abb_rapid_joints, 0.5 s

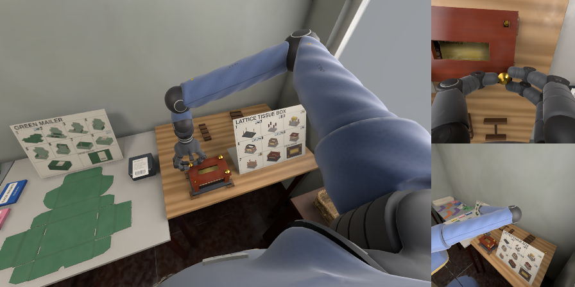R joints 93 29 -107 120 -74 -3 91, 593 -63 927, -5 2 -100, 3 100 2, 13, tips 0 -20 158, 15 17 159, -15 15 159. Torso joints 775. Base. Head -19 48. Camera 131 -31 1589, 63 -22 -75, -33 -94 0
MoveAbsJ [93.4,29.0,-107.1,119.9,-74.3,-2.6,91.5], vmax, fine, tool0;
g_MoveTo 13.3;
Set_thumb [0.0,-19.6,158.1];
Set_index [15.2,17.1,159.1];
Set_middle [-15.2,15.5,159.1];
Set_torso [774.9];
Set_base [0.0,0.0,0.0];
Set_head [-19.3,47.9];

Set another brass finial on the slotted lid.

MoveAbsJ [90.5,30.9,-103.7,121.2,-75.7,-5.7,145.1], vmax, fine, tool0;
g_MoveTo 0.0;
Set_thumb [0.0,-16.3,156.1];
Set_index [15.2,12.6,157.0];
Set_middle [-15.2,13.7,158.6];
Set_torso [775.8];
Set_base [0.1,0.0,0.0];
